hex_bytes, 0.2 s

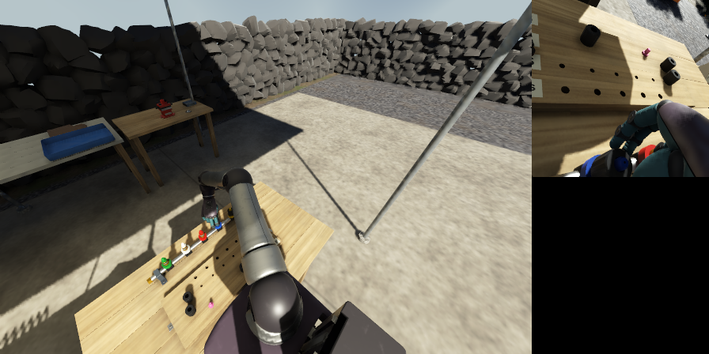R -265 816 542, 1 100 0, 13 0 -99, 36, tips 15 21 124, 24 71 125, 6 72 125, -10 40 66, -21 39 60. Base. Camera 887, 0 68 74, 100 0 0

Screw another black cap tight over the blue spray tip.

80180180B8178059C3B057FD8208008007D38008007D0800800800800800800800800800800
